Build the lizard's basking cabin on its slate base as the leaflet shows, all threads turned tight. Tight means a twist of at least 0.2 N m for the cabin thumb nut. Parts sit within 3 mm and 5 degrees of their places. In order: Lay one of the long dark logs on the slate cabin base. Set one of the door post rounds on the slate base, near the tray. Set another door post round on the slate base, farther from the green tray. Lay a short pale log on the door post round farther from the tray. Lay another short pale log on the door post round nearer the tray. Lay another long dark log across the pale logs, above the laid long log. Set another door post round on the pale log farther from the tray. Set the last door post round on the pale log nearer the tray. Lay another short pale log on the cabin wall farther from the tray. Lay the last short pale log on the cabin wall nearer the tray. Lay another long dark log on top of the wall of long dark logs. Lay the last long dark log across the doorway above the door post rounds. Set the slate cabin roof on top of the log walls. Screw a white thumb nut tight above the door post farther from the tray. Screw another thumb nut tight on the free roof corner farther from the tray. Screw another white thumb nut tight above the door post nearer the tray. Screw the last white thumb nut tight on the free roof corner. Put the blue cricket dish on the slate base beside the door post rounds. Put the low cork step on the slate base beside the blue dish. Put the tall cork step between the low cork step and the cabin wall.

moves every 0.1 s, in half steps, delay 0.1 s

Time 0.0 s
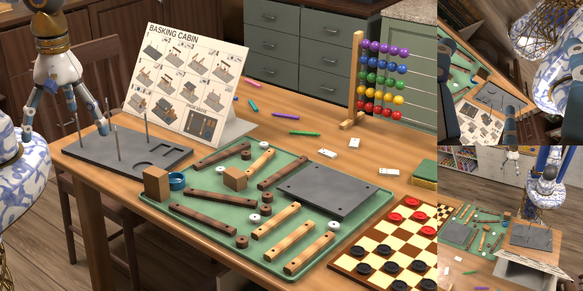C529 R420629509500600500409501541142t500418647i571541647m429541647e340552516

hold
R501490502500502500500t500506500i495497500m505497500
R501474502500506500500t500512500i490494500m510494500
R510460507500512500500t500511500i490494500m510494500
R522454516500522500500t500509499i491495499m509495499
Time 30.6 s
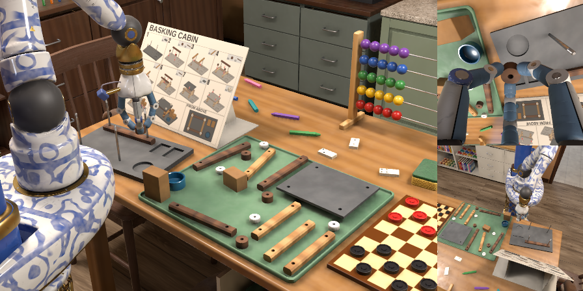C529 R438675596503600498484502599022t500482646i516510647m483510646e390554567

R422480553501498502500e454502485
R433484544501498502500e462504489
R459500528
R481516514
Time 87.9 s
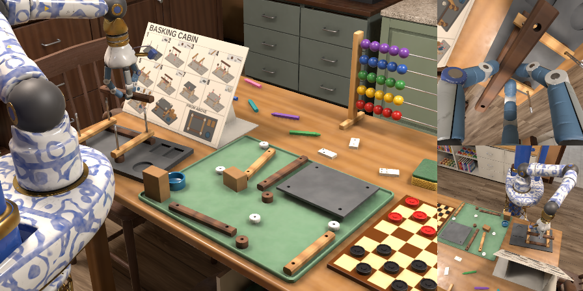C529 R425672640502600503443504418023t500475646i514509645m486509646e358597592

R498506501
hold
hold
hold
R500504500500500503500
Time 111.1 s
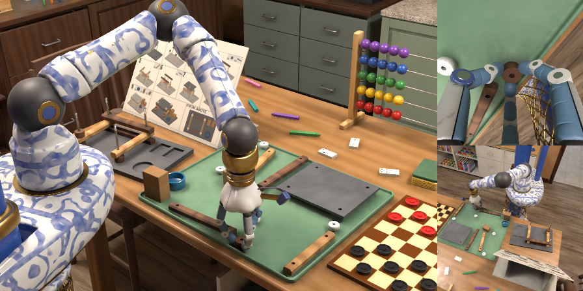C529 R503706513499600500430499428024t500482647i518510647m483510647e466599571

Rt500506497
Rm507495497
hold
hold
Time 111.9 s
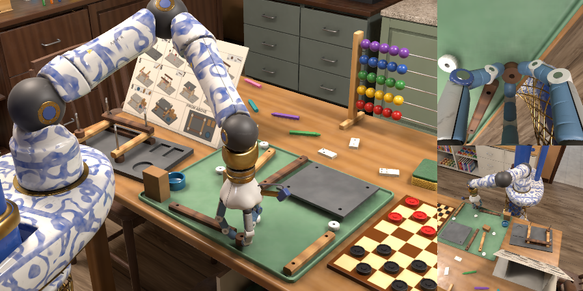C529 R503703513500600500431499428022t500483646i518510646m483510646e465597571

R463450545500502500500e444460539
R446458565500502500500e426462552
R436468578500504500500e414464556
R432474580
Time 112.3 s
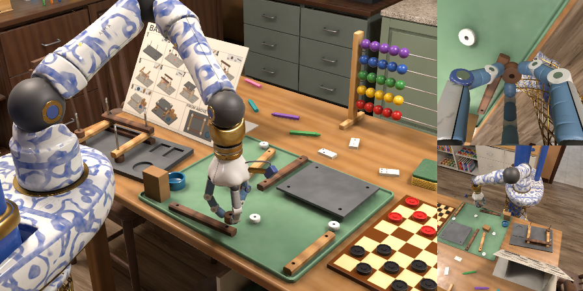C529 R495693522501600499430500429022t500483646i518510646m483510646e454589579

R429478582500504503500
R430480584500506503500
R430480584498506501500e387480539
R431480581498504501500e382484532
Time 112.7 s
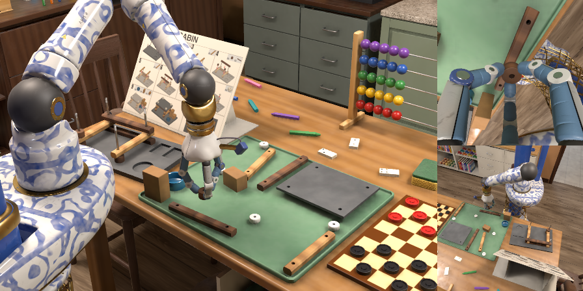C529 R481688539501600499427500432022t500483646i518510646m483510646e433581588

R431480581501504502500e381486524
R432480583501506502500
R432480583498506501500
R431480581498504501500
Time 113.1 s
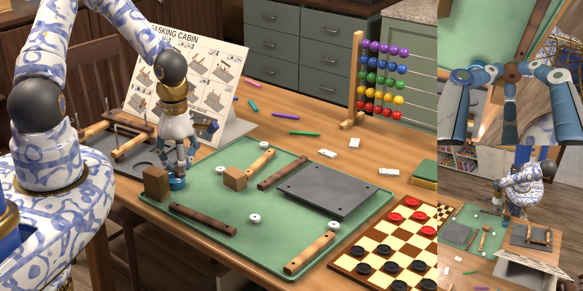C529 R466683556501600498425500434022t500483646i518510646m483510646e407578594

R431480581501504502500
R432480580501506502500e389508481
R432480583501506502500
R432480583500504500500
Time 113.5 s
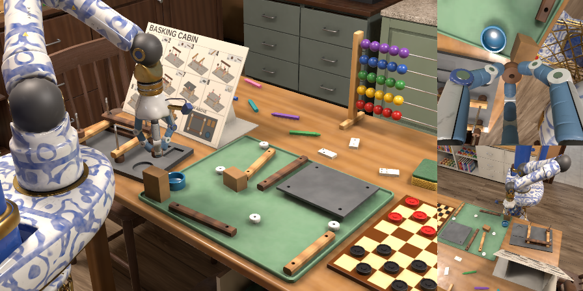C529 R452679573501600498422500437022t500483646i518510646m483510646e381578591

R432480583500504500500
R431480581501504502500
R432480580500504503500
R434480582500504503500e443520473
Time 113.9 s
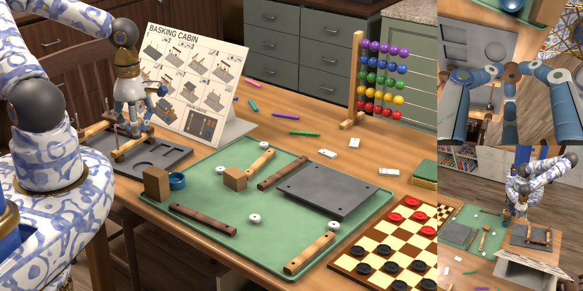C529 R437675590502600497420500440022t500483646i518510646m483510646e361581584

R439482575501504502500e455520479
R449488562t500505498i492496496m508497497
R468502541501502502500
R487516520
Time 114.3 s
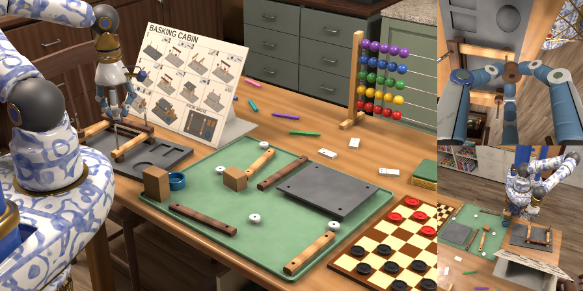C529 R423671607502600497419499442022t500483646i517510646m483510646e350586579

R498514507
hold
hold
hold
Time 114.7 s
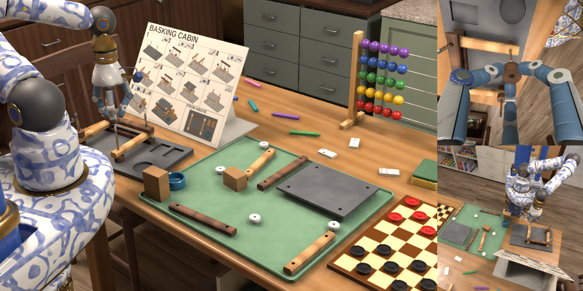C529 R422673608501600497418499442022t500483646i517510646m483510646e350587579

hold
R502506499501500502500
R502512499504500502500
R500512500
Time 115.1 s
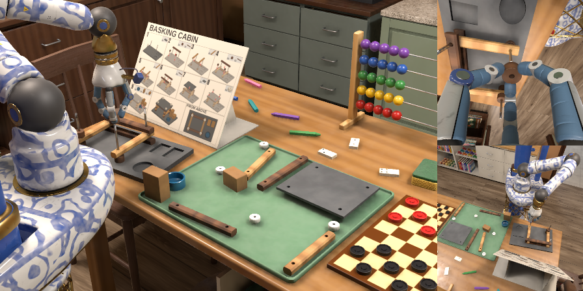C529 R422674608501600497418499442022t500483646i517510646m483510646e350587579

R500508500
R500508500
R500508500m507495497
R500508500
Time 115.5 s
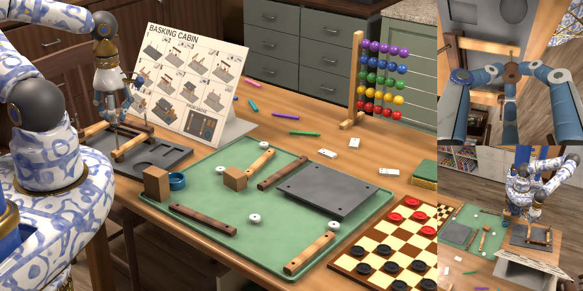C529 R422676608500600499418499442022t500483646i517510646m483510646e351587580

R500508500
hold
hold
hold
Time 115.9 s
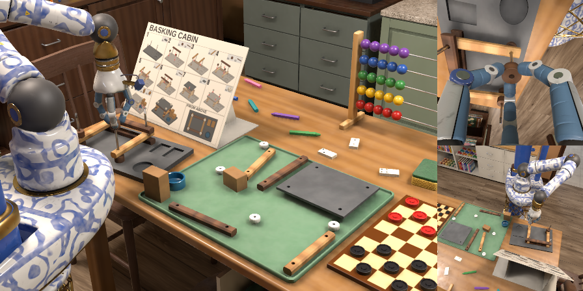C529 R422678608500600499418500442022t500483647i517510646m483509646e351587581

R499504498
R499510498503500500500
R499512498
R500510500
R502508499
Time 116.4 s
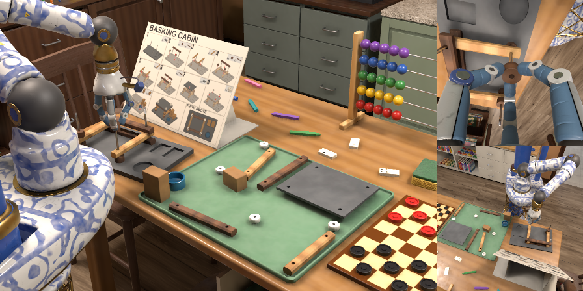C529 R422680608500600500418500442022t500483647i517510646m483509646e351588581

R500508500m508497497
hold
hold
hold
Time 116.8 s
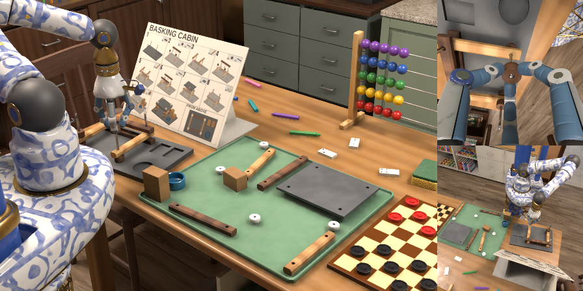C529 R422681608500600500418500442022t500483646i517510646m483510646e351588581

R502522499
R502544499e501526519
R501554502
R500550500
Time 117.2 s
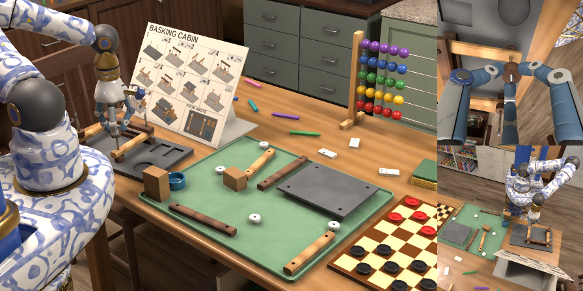C529 R422686608500600500418500442022t500483646i517510646m483510646e351591583

R500540500
R500526500t500504499i495497498m506497498
R500512500t500501499i498499499m502499499
Rt500499500i501500500m499500500
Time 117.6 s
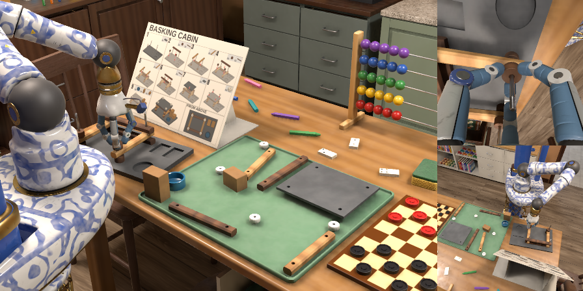C529 R422695608500600500418500442023t500482647i517510646m483510647e352596587

Rt500499500i501501500m499501500
Rt500498500i501501500m498501500
Rt500498500i502501500m498501500
Rt500493500i505503500m495503500
Rt500493500
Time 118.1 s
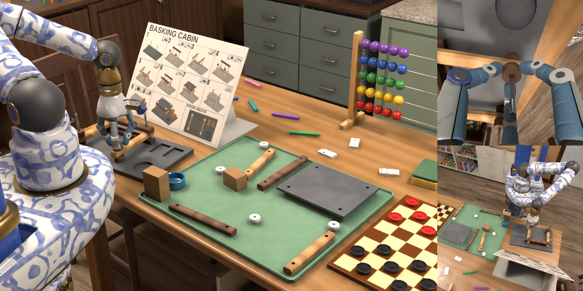C529 R422695608500600500418500442028t500479647i520512646m480511647e352595587

Ri502501500m497502500
Ri501500500
hold
hold
R500484500
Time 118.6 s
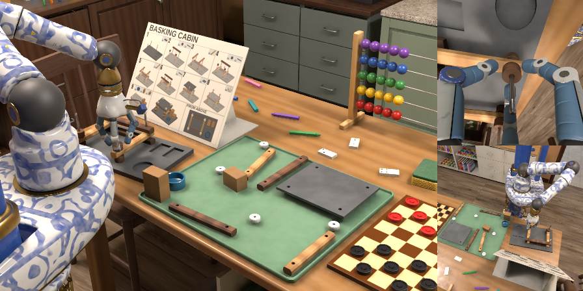C529 R422695608500600500418500442038t500473647i523513646m476513647e352595587

R500462500t500497500i502502500m498501500
R502438499500492500500t500496500i504502500m497502500e493470478
R502422499500484500500m497502500e493462470
R506406498498472501500e501450467
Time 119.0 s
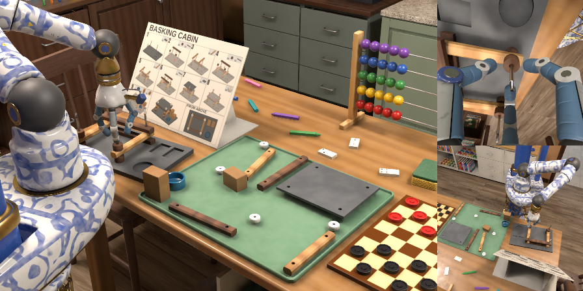C529 R422685608500600500420500440043t500470647i526515646m475515647e352591584

R516396498498460501500e511442467
R544408495500452500500e535444484
R571432492500450500500e561450505
R594468490497446500500
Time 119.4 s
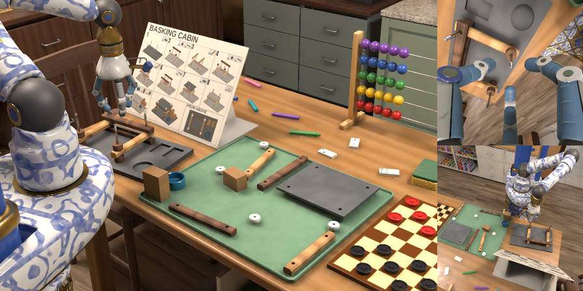C529 R428666607500600501441501419046t500469647i527515646m473516647e354580578

R603504491499446498500
R604526490500444500500
R599532489500444500500
R598534487500444497500
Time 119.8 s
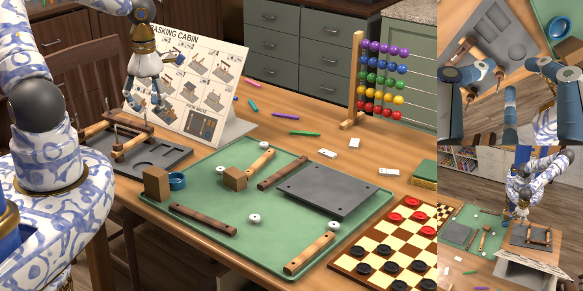C529 R449667605499600499477499403046t500469647i527515646m473516647e374574585

R596536489500444497500e593510531
R596536489502444499500e596516529
R597538490502444499500e597518523
R597536490502444499500e596520516
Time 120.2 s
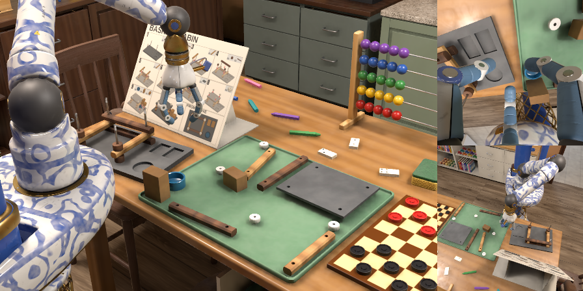C529 R469674603499600499518499402046t500469647i527515646m473516647e395575592

R599536489502444499500e597526510
R603538488502444499500e599532506
R603540488503446498500e600536501
R604540490503448498500e599542496
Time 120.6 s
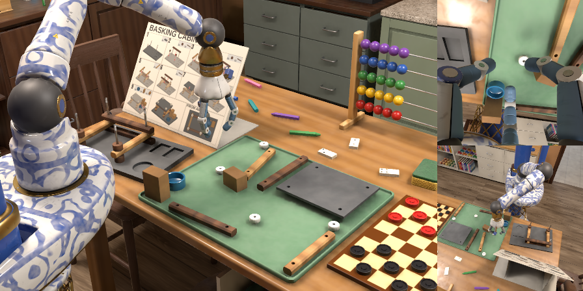C529 R490682601499600499556499417046t500469647i527515646m473516647e416581595

R603540488502452499500
R596538489502458499500
R584534490502466499500
R562524494502476499500
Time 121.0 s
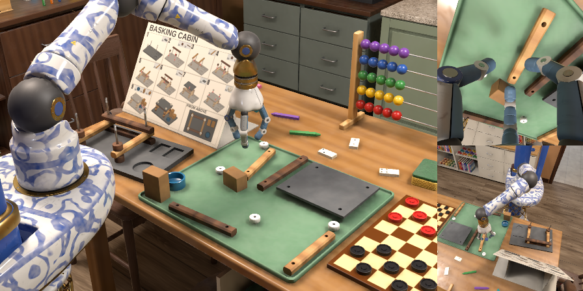C529 R511690598499600499580500440046t500469647i527515646m473516647e437591593

R545518497502484499500
R524510499
R507504500502496499500
hold
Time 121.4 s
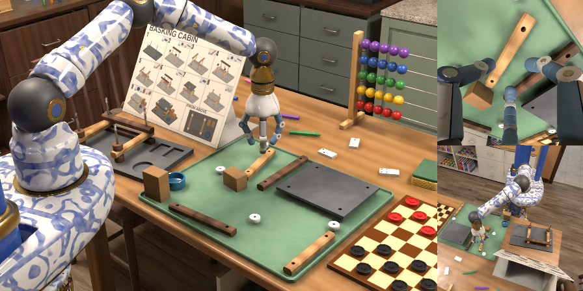C529 R519693598499600500586500448046t500469647i527515646m473516647e446597590

hold
hold
R500522500
R500542500
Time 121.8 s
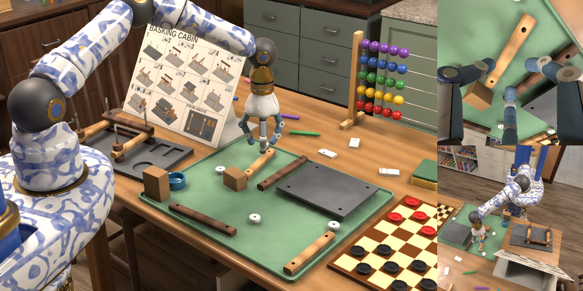C529 R519693598500600500586500449046t500469647i527515646m473516647e446596590

R500554500
R500552500
R500542500e503528508
R500528500
